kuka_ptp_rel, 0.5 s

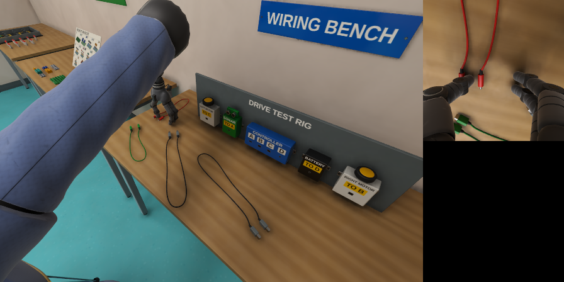R joints 109 9 -128 73 -62 28 -102, 923 -31 23, -1 0 -100, -24 -97 0, 80, tips 0 -52 177, 15 50 178, -15 50 178. Torso joints 553. Base. Camera 178 -563 648, 70 25 -67, 33 -95 -1

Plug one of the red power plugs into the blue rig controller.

PTP_REL {A1 -0.72, A2 -2.61, A3 0.29, A4 -2.89, A5 -0.46, A6 0.99, A7 0.10}
